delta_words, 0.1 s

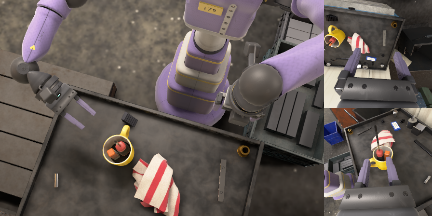R -187 784 161, 74 36 -57, -61 0 -79, 32. L 151 656 151, 0 100 0, 96 0 -29, 68. Camera 976, 0 97 23, 100 0 0

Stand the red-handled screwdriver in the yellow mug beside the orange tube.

done
